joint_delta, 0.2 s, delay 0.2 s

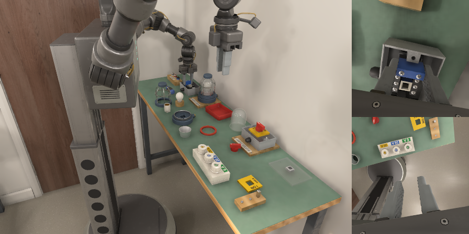R joints -24 144 50 115 -76 47 140, 420 -310 1303, 0 0 -100, 28 -96 0, 24. L joints 95 72 -122 95 -63 -1 40, 413 563 899, 0 0 -100, 95 30 0, 39. Torso joints 811. Base. Camera 227 -1071 1585, 5 86 -50, 100 -7 -2

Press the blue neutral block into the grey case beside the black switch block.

L481495498492520497497461 B500500500
